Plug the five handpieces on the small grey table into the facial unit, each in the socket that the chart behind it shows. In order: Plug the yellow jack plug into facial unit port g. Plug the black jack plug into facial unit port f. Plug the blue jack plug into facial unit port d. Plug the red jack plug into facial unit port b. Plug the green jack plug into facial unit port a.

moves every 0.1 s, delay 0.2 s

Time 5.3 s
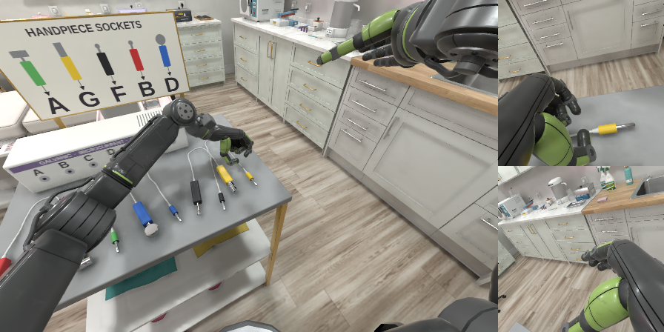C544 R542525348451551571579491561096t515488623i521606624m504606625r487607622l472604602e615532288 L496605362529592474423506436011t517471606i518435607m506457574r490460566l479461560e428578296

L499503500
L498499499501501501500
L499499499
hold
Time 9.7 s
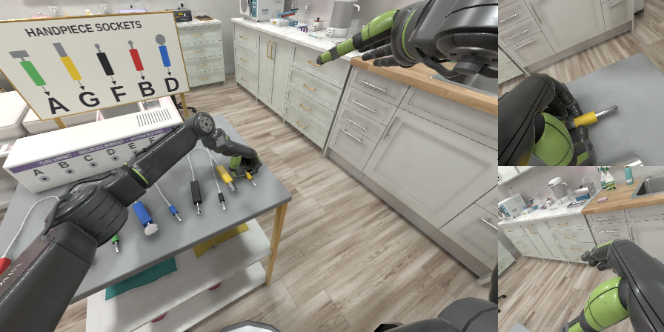C544 R542525348450551571579491561096t515488623i521606624m504606625r487607622l472604602e615532288 L500617357515595473413500451002t518466605i518442607m506457571r490460563l479461557e430576297

L498480498498493498500m500500497l500500498
L494478498495484497500m500500497r500499498l500499498
L489479499491473495500
L484481499489466493500
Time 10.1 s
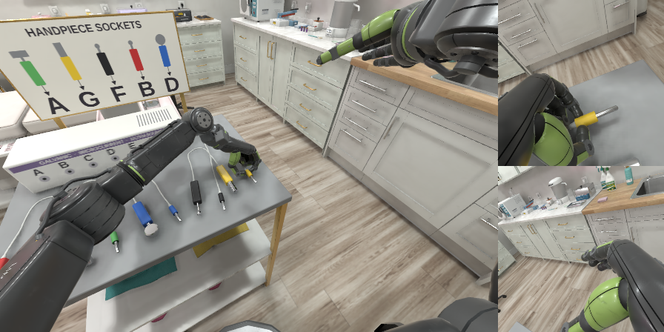C544 R542525348450551571579491561096t515488623i521606624m504606625r487607622l472604602e615532288 L499612357517595472415500447002t518466606i518442608m506456567r490460560l479460554e428575296

L481484498488464492500t500497498i501504497m500499499r499499499l500499499
L478486498487463492500t500496498i501505497e466497486
L476489499487463493500t500495498i501506497m500499498r500499498l500499499
L473491500488463493500t501496498i501505498r500499498
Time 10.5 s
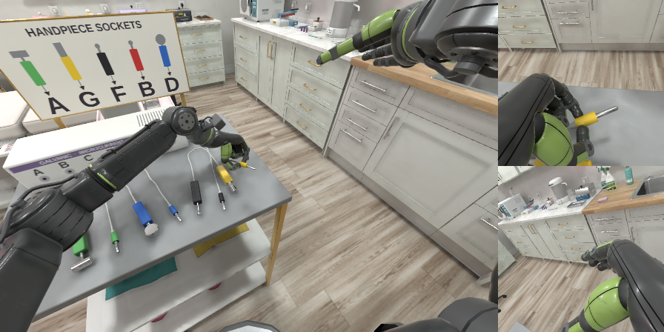C544 R542525348450551571578491561096t515488623i521606624m504606625r487607622l472604602e615532288 L494604357539588472448495415002t518466606i518442608m506456565r490459558l479459553e415575292

L471494500488463493500i501505497l500500499
L470495500487464492500t501495498i501506497r500499499
L470497501487464492500t500494497i501507496
L469500501487463493500
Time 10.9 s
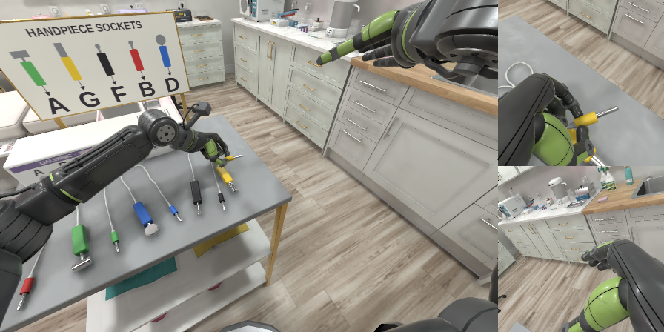C544 R542526348450551571579491561096t515488623i521606624m504606625r487607622l472604602e615532288 L485600357558579482493483402003t518466606i518442608m506455563r490458557l478458552e402574286

L469501502488463493500t501492497i502508496e490497493
L469502503488463493500
L470504504488464493500t501494498i501507497
L471506505487463493500t501493497i501508496
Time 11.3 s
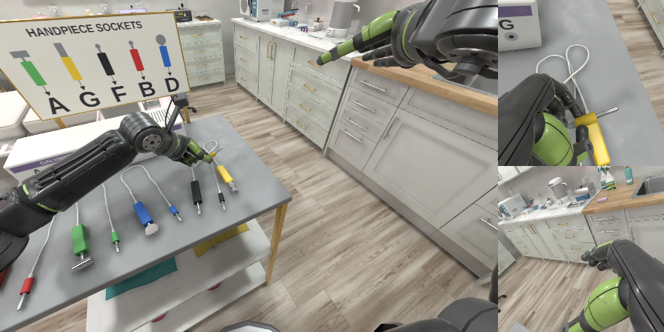C544 R542526348450551571579491561096t515488623i521606624m504606625r487607622l472604602e615532288 L471600359571570507547461421002t518466606i518442608m506455563r490457556l478459551e396574281

L472506507487462493500
L475507508487462493500e509498508
L477509509488463493500e511496510
L481509510488465494500
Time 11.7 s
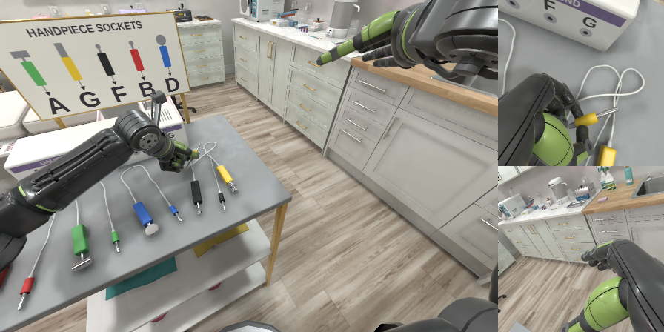C544 R542526348450551571579491561096t515488623i521606624m504606625r487607622l472604602e615532288 L458602363567566534574443465002t518466606i519442608m506455563r490457556l478459551e397574281

L485508510489467494500
L490507509491472495500
L493505507493479496500
L496502504496488498500t501494497i501507496
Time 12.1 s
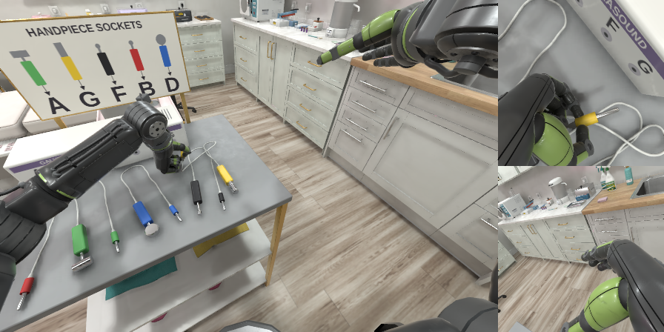C544 R542525348450551571579491561096t515488623i521606624m504606625r487607622l472604602e615532288 L449607369550569553573434517002t518466606i519442608m506455563r490457556l478459551e403573286

L498500501499495499500t501496499i500504498
Lt501497499
Lm500500501r500500501l501500501
hold
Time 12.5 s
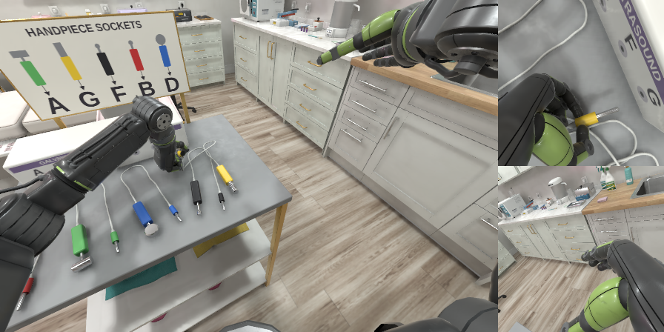C544 R542525348450551571579491561096t515488623i521606624m504606625r487607622l472604602e615532288 L447608371541571558565433536002t518466606i519442608m506455563r490457556l478459551e407573289

L499498499m500500502
L497497502
L494495504499499500500
L494494505
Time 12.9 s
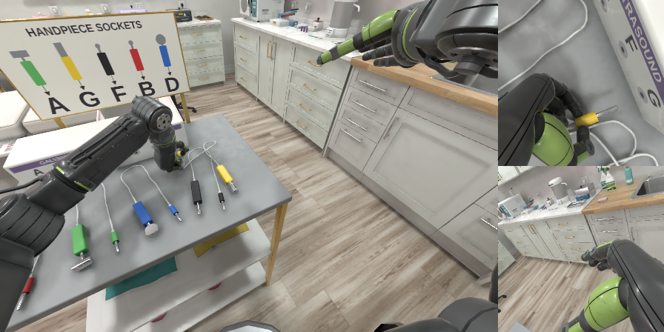C544 R542525348450551571579491561096t515488623i521606624m504606625r487607622l472604602e615532288 L447608371541571558565433536003t518466607i518442608m506455564r490457557l479458552e408573289

L494495506500499500500
L493497508
L492498510
L493498509
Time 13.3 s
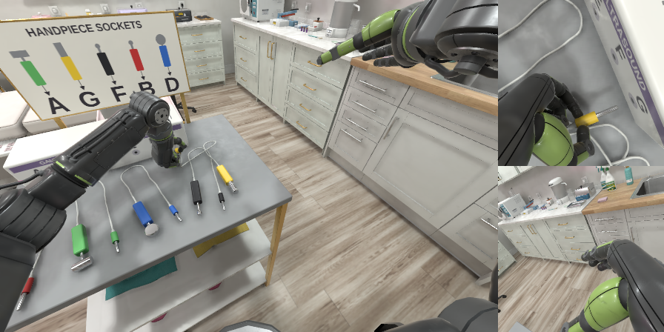C544 R542525348450551571579491561096t515488623i521606624m504606625r487607622l472604602e615532288 L444607374540571558564433538003t518467606i518442608m506455565r490457557l479458552e409571290

L495498507
L495499507
L495499506
L497499503
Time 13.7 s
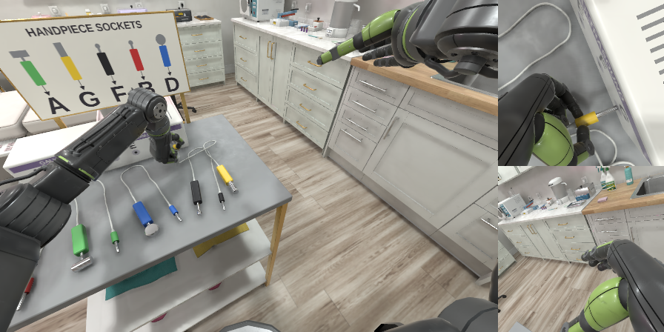C544 R542525348450551571579491561096t515488623i521606624m504606625r487607622l472604602e615532288 L442606378540571558564433538003t518467607i518442608m506455565r490457557l479458552e411570292

hold
Lr500501501
Lt500495498i501505498
Lt501492496i502508496
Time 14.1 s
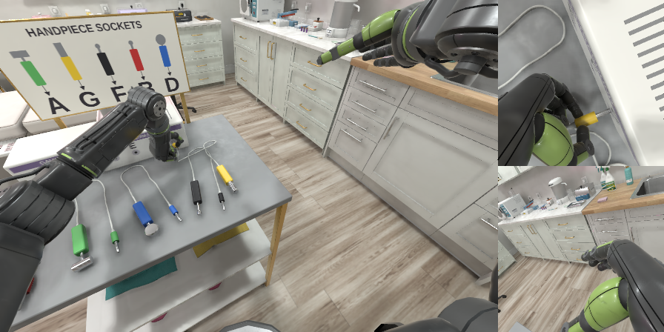C544 R542525348450551571579491561096t515488623i521606624m504606625r487607622l472604602e615532288 L441606380540571558564433538003t518466606i518442608m506455565r490458558l479459552e412569293

L498498500t502486493i503513493
L498498502t503480488i504519487m500500499r500499499
L497498505t503478486i505520485
L495498507t503479487m500500498r499499498l500500499
L493498509i505521486
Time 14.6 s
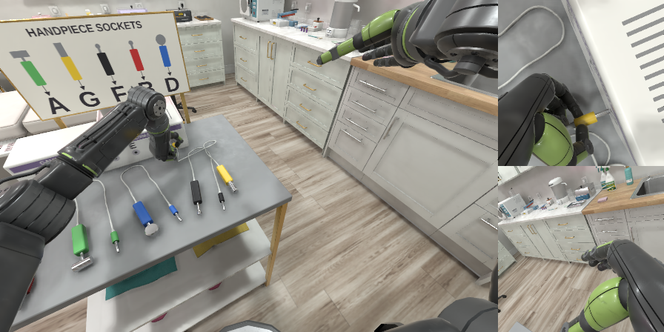C543 R542525348450551571579491561096t515488623i521606624m504606625r487607622l472604602e615532289 L441606381540571558564433538001t518465605i518443608m506455565r490458558l479459552e413569293

L493498509
L492498509
L492498510
L493498510
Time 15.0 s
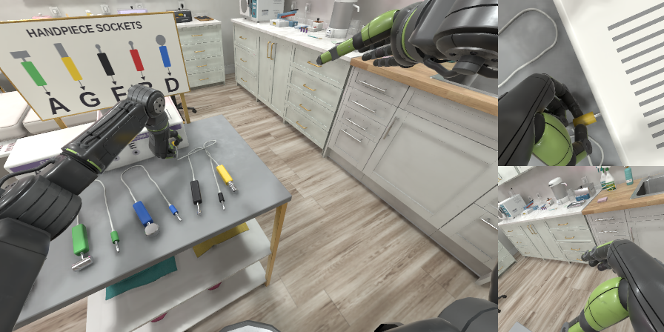C543 R542525348450550571579491561096t515488623i521606624m504606625r487607622l472604602e615532289 L439607384540571557564433538000t516464605i518443608m507455563r490457556l478459551e415568294

L494498508
L494498506
L494498506
hold
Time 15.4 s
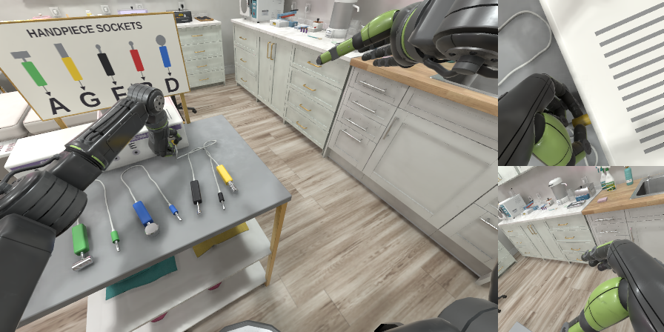C543 R542525348450550571579491561096t515488623i521606624m504606625r487607622l472604602e614532290 L438607386540571557564433538000t515464605i518442608m507455563r490457556l478459551e417566296

hold
L496498503
L497498501
L499498498
L500498497
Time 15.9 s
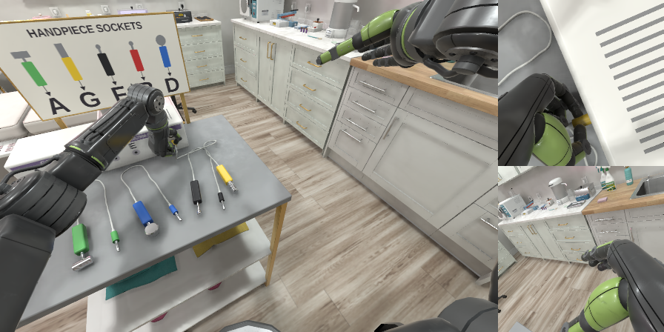C543 R542525348450550571579491561096t515488623i521606624m504606625r487607622l472604602e614532289 L438607386540571558564433538000t515464605i518443608m507455563r490457556l478459551e417567296

L500498497
hold
hold
Lt503482489i504518488m500499499l500499499
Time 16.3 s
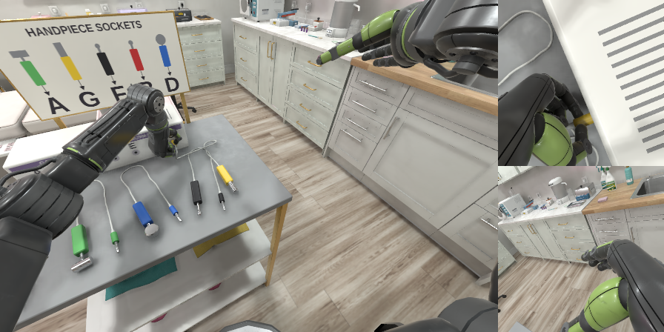C544 R542526348450551571579491561096t515488623i521606624m504606625r487607622l472604602e615532288 L438607385540571558564433538000t517464606i518443608m507455563r490457556l478459551e416567294

L499498498500500499500t502488493i503512493r500499499
Lt501496498i501505498m500501500r500500499l500501500
Lt500501500i500499500m500501501r500500501l500501501
Lt500503501i500497500r500500501
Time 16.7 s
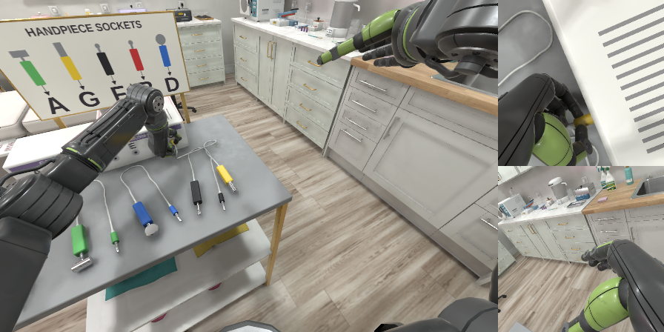C544 R542525348450551571579491561096t515488623i521606624m504606625r487607622l472604602e615532288 L438606385540571558564433538002t517465606i518443608m506454562r490457556l478458550e416567294

Lt500505500i499496499
Lt500507500i499493499m500501505r500502504l501502502
Lt500504500m500500506r500501504l501501503
Lt501501500i500497500m500500506r500502506l501501506
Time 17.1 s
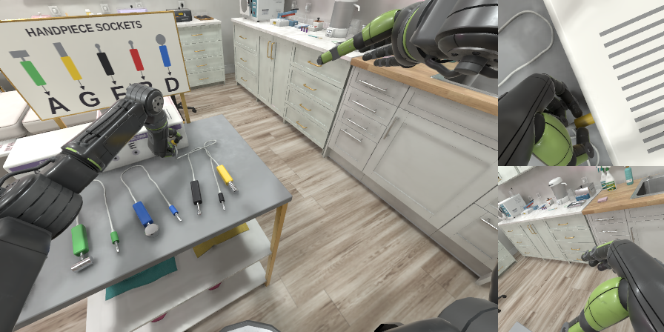C544 R542525348450551571579491561096t515488623i521606624m504606625r487607622l472604602e615532288 L438606385540571558564433538008t517469606i518439608m507455563r490457557l478459551e416567294

Lm500500506r500500504l501501505
L498495496
L496491493m500500503r500500502l500500502
L495485488501502500500e485495495
